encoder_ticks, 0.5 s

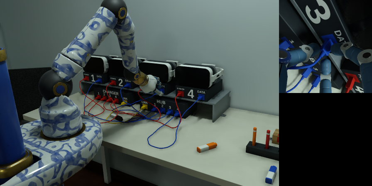R joints 24 42 23 120 7 -34 38, 653 -28 134, 82 0 -58, 29 -86 41, 21, tips 0 -19 146, 15 9 146, -16 9 146. Torso joints 570. Base. Camera -521 -792 612, 75 57 -33, 58 -81 -6
2317,2522,2309,3416,2127,1660,2482,21,0,-19,146,15,9,146,-16,9,146,570,0,0,2048

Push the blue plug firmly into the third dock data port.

2332,2517,2317,3454,2108,1620,2493,29,0,-22,146,19,11,146,-19,11,146,570,0,0,2048
